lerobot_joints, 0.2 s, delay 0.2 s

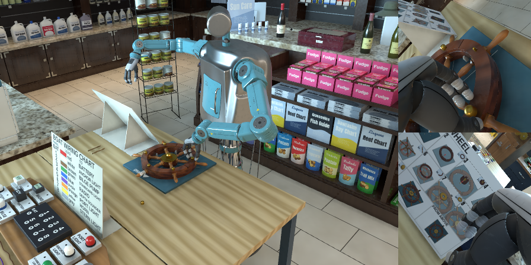R joints -30 82 39 90 108 -67 -42, 398 -521 264, 0 0 -100, 83 56 0, 32, tips 15 23 124, 21 71 126, 4 71 125. L joints 34 62 -67 124 62 -43 -16, 310 169 70, 0 0 -100, -33 94 0, 29, tips 15 -25 124, 22 -68 126, 4 -68 125. Torso joints 426. Base. Camera 891 1546 991, -36 -81 -47, -91 42 -3
{"right_j1.pos": -30.2, "right_j2.pos": 82.5, "right_j3.pos": 38.7, "right_j4.pos": 90.3, "right_j5.pos": 107.6, "right_j6.pos": -66.8, "right_j7.pos": -42.3, "right_grip.pos": 34, "right_thumb_x.pos": 14.7, "right_thumb_y.pos": 23.4, "right_thumb_z.pos": 124.3, "right_index_x.pos": 21.4, "right_index_y.pos": 70.7, "right_index_z.pos": 125.5, "right_middle_x.pos": 4.0, "right_middle_y.pos": 70.8, "right_middle_z.pos": 125.4, "left_j1.pos": 34.3, "left_j2.pos": 62.4, "left_j3.pos": -66.6, "left_j4.pos": 124.1, "left_j5.pos": 62.0, "left_j6.pos": -43.2, "left_j7.pos": -15.8, "left_grip.pos": 30, "left_thumb_x.pos": 14.8, "left_thumb_y.pos": -24.7, "left_thumb_z.pos": 124.4, "left_index_x.pos": 21.9, "left_index_y.pos": -68.1, "left_index_z.pos": 125.6, "left_middle_x.pos": 3.6, "left_middle_y.pos": -68.4, "left_middle_z.pos": 125.2, "t1.pos": 426.2, "forward.pos": 0.0, "left.pos": 0.0, "turn_left.pos": 0.0}

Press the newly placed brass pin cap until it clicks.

{"right_j1.pos": -30.2, "right_j2.pos": 82.5, "right_j3.pos": 38.7, "right_j4.pos": 90.3, "right_j5.pos": 107.6, "right_j6.pos": -66.8, "right_j7.pos": -42.3, "right_grip.pos": 34, "right_thumb_x.pos": 14.8, "right_thumb_y.pos": 23.4, "right_thumb_z.pos": 124.4, "right_index_x.pos": 21.4, "right_index_y.pos": 70.6, "right_index_z.pos": 125.5, "right_middle_x.pos": 4.0, "right_middle_y.pos": 70.7, "right_middle_z.pos": 125.4, "left_j1.pos": 34.5, "left_j2.pos": 62.6, "left_j3.pos": -66.5, "left_j4.pos": 124.3, "left_j5.pos": 62.1, "left_j6.pos": -43.4, "left_j7.pos": -15.6, "left_grip.pos": 32, "left_thumb_x.pos": 15.0, "left_thumb_y.pos": -24.3, "left_thumb_z.pos": 124.4, "left_index_x.pos": 20.9, "left_index_y.pos": -69.1, "left_index_z.pos": 125.6, "left_middle_x.pos": 4.3, "left_middle_y.pos": -69.4, "left_middle_z.pos": 125.2, "t1.pos": 426.2, "forward.pos": -0.1, "left.pos": 0.1, "turn_left.pos": 0.0}
